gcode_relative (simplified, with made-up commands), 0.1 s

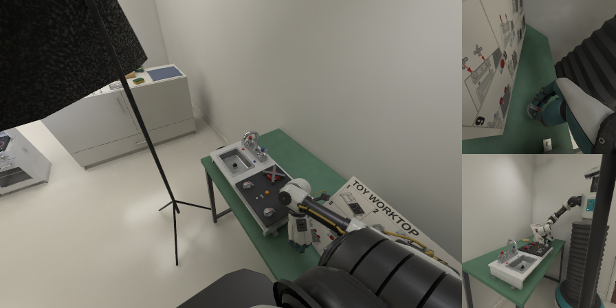R 157 -395 833, 0 0 -100, -90 44 0, 7, tips 14 34 125, 24 56 126, 6 57 125, -10 40 61, -21 39 55. Base. Head -30 44. Camera 61 -47 1551, 62 -36 -70, -50 -87 0

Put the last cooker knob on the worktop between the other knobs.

G91 G1 X2.7 Y-1.4 Z4.2 A-2.2 B-0.2 C-1.8 S0.0
M100 (little) -0.6 -0.3 -1.5
